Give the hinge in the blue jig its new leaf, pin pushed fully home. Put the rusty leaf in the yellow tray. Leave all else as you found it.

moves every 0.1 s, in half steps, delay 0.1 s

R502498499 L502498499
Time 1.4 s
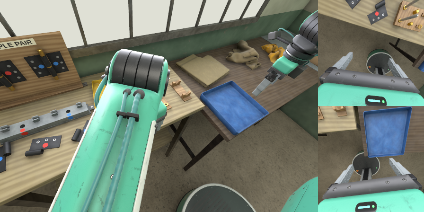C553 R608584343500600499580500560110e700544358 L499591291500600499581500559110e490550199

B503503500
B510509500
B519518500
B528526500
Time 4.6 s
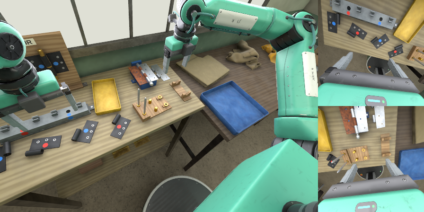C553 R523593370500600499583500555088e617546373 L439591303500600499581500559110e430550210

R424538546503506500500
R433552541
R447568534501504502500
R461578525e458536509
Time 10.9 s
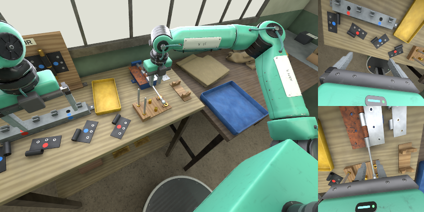C553 R508619374499600501586500551031e604555376 L439591303500600499581500559110e430550210

R455500583e441524495
R463500568500500500500
R475500548
R487498524
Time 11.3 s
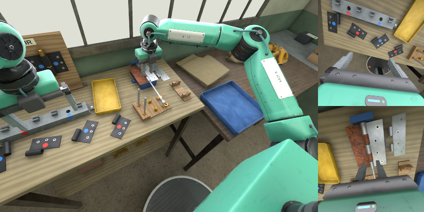C553 R499619390500600499586501551031e593560375 L439591303500600499581500559110e430550210

hold
R503498500
hold
hold
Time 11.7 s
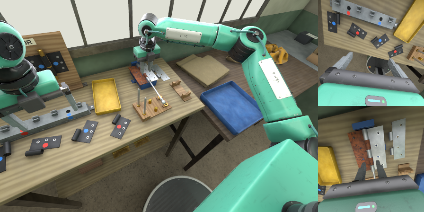C553 R498619392499600500586501551031e591561375 L439591303500600499581500559110e430550210

hold
R502512499
R502528499
R503534500
R503528500
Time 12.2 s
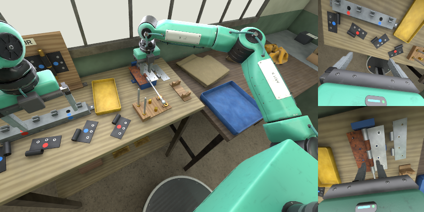C553 R498623392499600500586501551031e591563375 L439591303501600499581500559110e430550210

R503518497
R503510497
hold
hold
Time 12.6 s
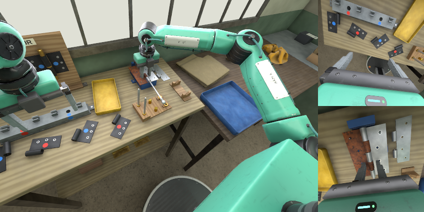C553 R498627392499600500586501551031e591564376 L439591303501600499581500559110e430550210

R503498500500500500469
hold
hold
hold
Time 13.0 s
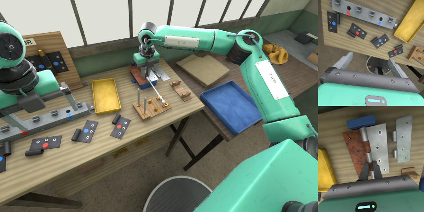C553 R498627392500600500586501551015e591564376 L439591303501600499581500559110e430550210

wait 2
R502488499
R503474497500500500500
R503456497
R503446497
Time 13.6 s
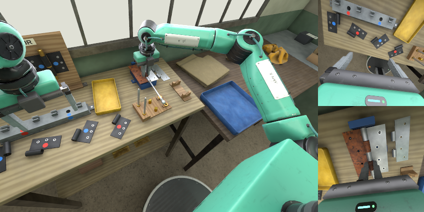C553 R498623392500600500586500551015e591563375 L439591303501600499581500559110e430550210

R494440492
R483442483500502500500
R463464466500506500500e457482476
R443486451501508502500e440490472
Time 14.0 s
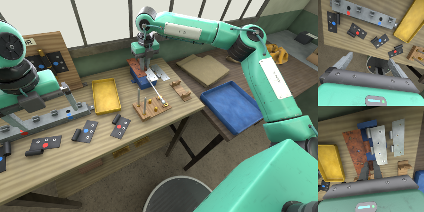C553 R494613388500600499587500549015e586558372 L440591303500600499581500559110e430550210

R431498440501508502500e429500468
R427500436501510502500e426506465
R426502434501510502500e420508460
R426502434501510502500e420510455
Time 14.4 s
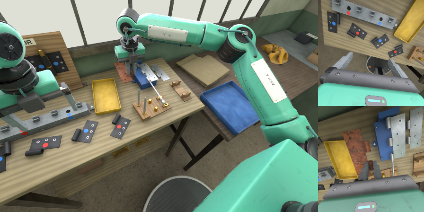C553 R479613376500600500590500544015e575558366 L439591303501600499581500559110e430550210

R427502436501510502500e422512451
R429504437501510502500
R441514448498508501500
R457528461498506501500
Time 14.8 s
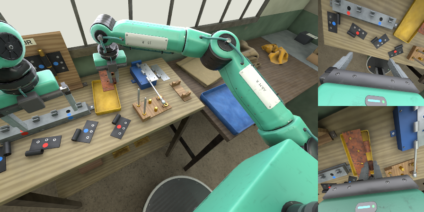C553 R463615362501600500593499537015e559559356 L439591303501600499581500559110e430550210

R476536478
R494538492
R502522499501500502500
hold
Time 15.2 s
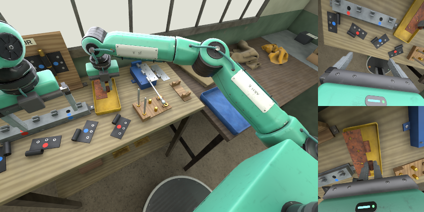C553 R458623358500600500594500535015e552565352 L439591303501600499581500559110e430550210

R504496499
R504496499
hold
hold
R504510499501502502500
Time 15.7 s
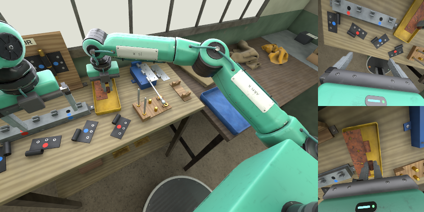C553 R458623358500600500594500535015e552565353 L439591303501600499581500559110e430550210

R504526499
R506536500500502500500
R506536500500504500500
R506534500
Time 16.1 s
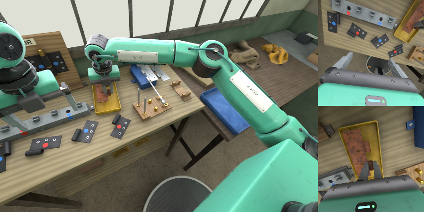C553 R459629358500600500594500534015e553567354 L439591303501600499581500559110e430550210

R504528499500502503500
R504518499500502503500
R506512500500502500515
hold
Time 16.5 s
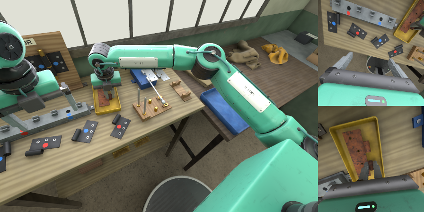C553 R459635358500600500595500532015e553570355 L439591303501600499581500559110e430550210

hold
hold
hold
hold
R502474499
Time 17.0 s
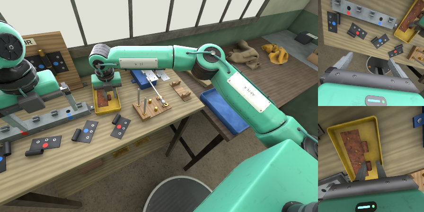C553 R459636358500600500595500532030e553571355 L439591303501600499581500559110e430550210

R503446500
R507422502501506502500e502462487
R515418506501516502500e508458491
R530440520500540503500e522466508
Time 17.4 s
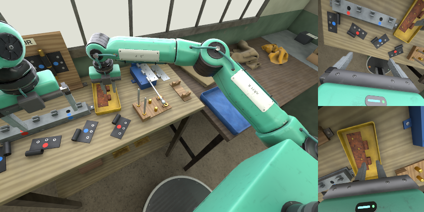C553 R460622359500600501596500526030e555563354 L439591303501600499581500559110e430550210

R544474534500562503500
R556492545500576503500
R561496548500584503492
R561496548501588504500
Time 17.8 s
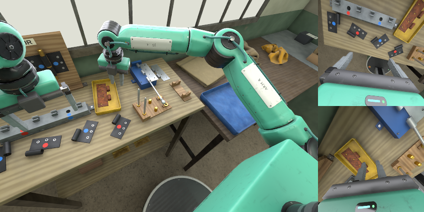C553 R471619368498600501596502473027e566557361 L439591303501600499581500559110e430550210

R561498548503588503500e552476521
R561498548503588503500e548474517
R561498548501588502500e548478514
R562498549501588502500e544480512
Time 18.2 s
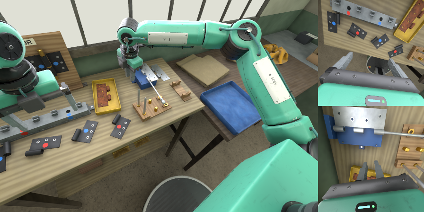C553 R484619379497600504559505419022e578551365 L439591303501600499581500559110e430550210

R562498549503586503500e542480509
R564498548504588502500e536480506
R563498547503588500500e532482504
R561496548503588500500e531492508
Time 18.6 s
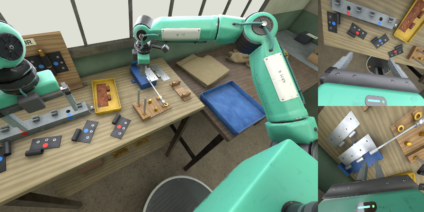C553 R497619390500600507497507400022e588546366 L439591303501600499581500559110e430550210

R564498548504588499500e534506516
R564498548504588499500e536520524
R563502547503586497500e532518520
R555514540502574499500e523520518
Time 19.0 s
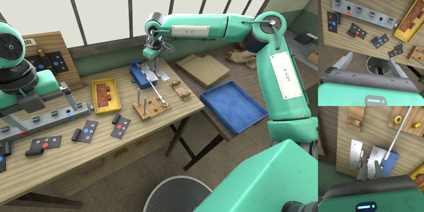C553 R508618399505600508443509418022e594547369 L439591303501600499581500559110e430550210

R543530529502558499500e518532521
R524544516502534499500e507536520
R511548507502514499500
R503530500
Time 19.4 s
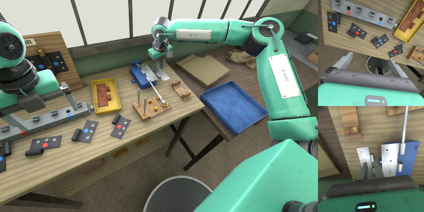C553 R516626405509599506418510444022e600552374 L440591303500600499581500559110e430550210

R502508499500500500500
hold
hold
hold
R503518497
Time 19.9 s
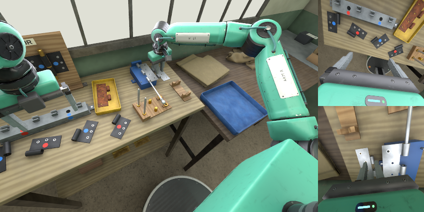C553 R516629405509599506417511445022e599554374 L439591303500600499581500559110e430550210

R506536498
R507536499503500495500
R504522502506500492500
R503512500508500491500
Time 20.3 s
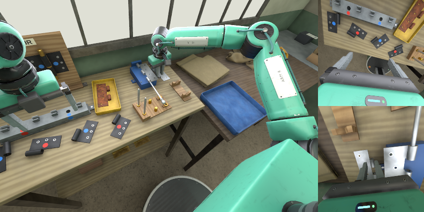C553 R517634405510599507417512445022e598556375 L439591303500600499581500559110e430550210

R506504500508500491500e480510498
R507500502507500489500
R507500502505500491500e483516501
R504500502505500493500
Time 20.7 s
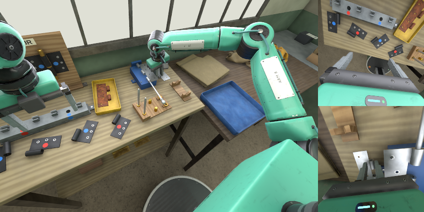C553 R517636405518598512419521446022e595557374 L439591303501600499581500559110e430550210

R504500499503500495500
hold
hold
R506502500500500500478
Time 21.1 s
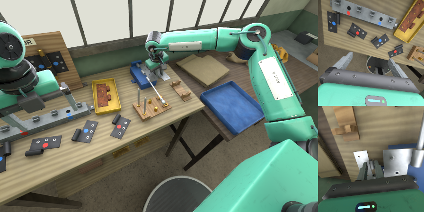C553 R517636406522597514420526446022e593558374 L439591303501600499581500559110e430550210

hold
hold
hold
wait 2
R502476499
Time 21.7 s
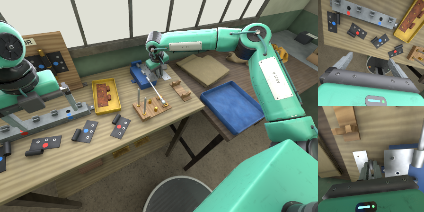C553 R517636406522597515420526446015e594558374 L439591303501600499581500559110e430550210

R502450499
R502420499
R503406497500496500500
R499422496501480502500
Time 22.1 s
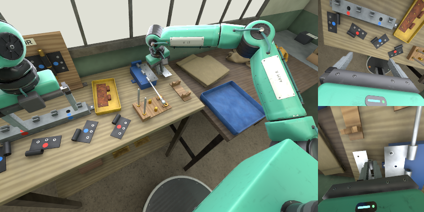C553 R517628406522597514420526446015e595554373 L439591303501600499581500559110e430550210

R494452492501462502500
R492478491502440499500
R488490489502424499500
R484494484500416500500e521500506
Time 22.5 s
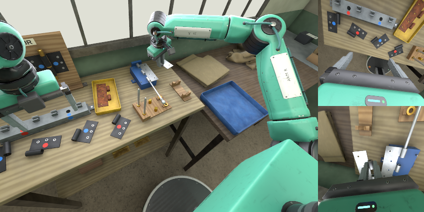C553 R516616404517597520438526426015e598549372 L439591303501600499581500559110e430550210

R483496486500416500500e522504508
R483496489500416500500e522512510
R479500491500416500500e519518513
R476498497501416502500e517522514
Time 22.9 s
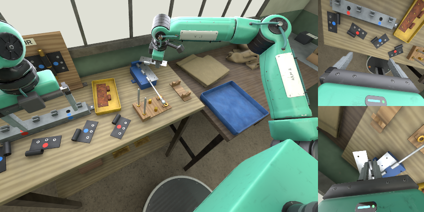C553 R512616402502597526494526404015e603550373 L439591303501600499581500559110e430550210

R475498498501416502500e513526515
R474500501500416500500e507530515
R471500503500416500500e499534514
R470502505500416500500e493538514
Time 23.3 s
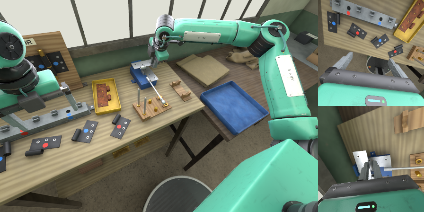C553 R506616401486596522552526419015e607555376 L439591303500600499581500559110e430550210

R471500503500414500500e488538513
R471500503500414500500e481538511
R473500502501416502500e474538509
R473500502501416502500e465538506
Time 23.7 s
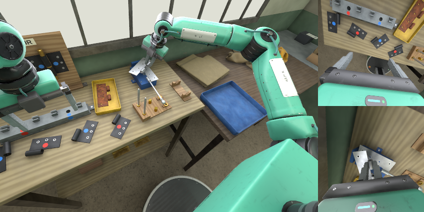C553 R499617402476597509590526466015e605562379 L439591303500600499581500559110e430550210

R474500503498414501500e459538501
R476500502498418501500
R480504501501426502500
R486514499501448502500
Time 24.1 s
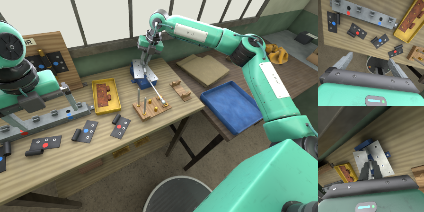C553 R492617403475596491591527532015e595571379 L439591303500600499581500559110e430550210

R494520500500470500500
R500514500500486500500
hold
hold
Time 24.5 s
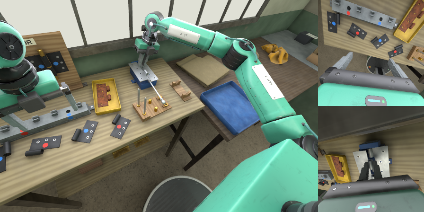C553 R491621403477596486583527550015e592574379 L439591303501600499581500559110e430550210

hold
hold
R502502499
R502506499
R500510497
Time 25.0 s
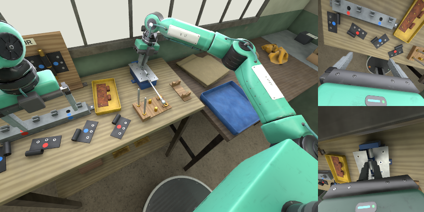C553 R491622403477596487583527550015e592574379 L439591303501600499581500559110e430550210

R502508499
R502504499
hold
hold
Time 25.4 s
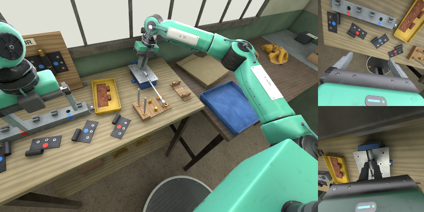C553 R490624403477596487583527550015e592575379 L439591303501600499581500559110e430550210

hold
R503502497502500499500
R504508499502500496500
R502510499503500495500
R502508499502500496500
